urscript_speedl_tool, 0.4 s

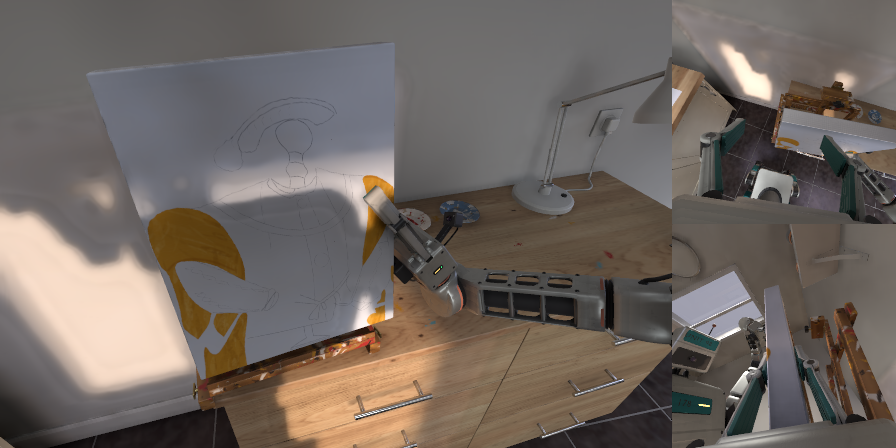R 46 266 417, -58 -81 -9, -39 17 91, 36. L -204 14 300, -18 86 48, 94 0 34, 122. Camera 602, 0 60 80, 100 0 0

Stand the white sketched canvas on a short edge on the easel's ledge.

speedl(in_tool([-0.028, 0.061, -0.045, -0.04, 0.05, 0.05]), a=5) # right
rq_move(209) # right
speedl(in_tool([0.000, 0.000, 0.000, 0.00, 0.00, 0.00]), a=5) # left
rq_move(39) # left
